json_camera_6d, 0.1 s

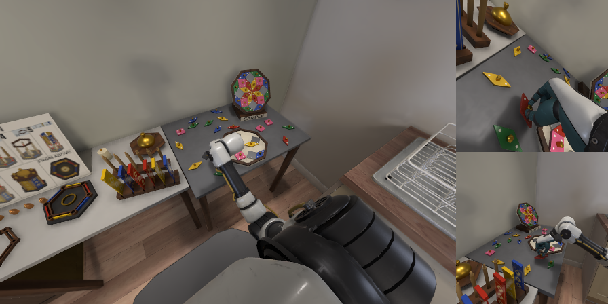R -59 28 760, -4 62 78, -52 -68 52, 0, tips 15 36 124, 16 59 125, 7 44 68, -10 40 59, -21 40 54. Base. Camera 1433, 2 -65 -76
{"arm": {"position": [-0.059, 0.028, 0.760], "rotation": [-0.853, 0.386, -0.351, -0.521, -0.681, 0.515], "gripper": 0.000, "thumb": [0.015, 0.036, 0.124], "index": [0.016, 0.059, 0.125], "middle": [0.007, 0.044, 0.068], "ring": [-0.010, 0.040, 0.059], "little": [-0.021, 0.040, 0.054]}, "base": [0.000, 0.000, 0.000]}

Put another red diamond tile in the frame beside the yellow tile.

{"arm": {"position": [-0.036, 0.007, 0.752], "rotation": [-0.871, 0.362, -0.333, -0.491, -0.693, 0.528], "gripper": 0.000, "thumb": [0.016, 0.044, 0.122], "index": [0.017, 0.052, 0.123], "middle": [0.007, 0.044, 0.065], "ring": [-0.010, 0.041, 0.056], "little": [-0.021, 0.041, 0.052]}, "base": [0.000, 0.000, 0.000]}
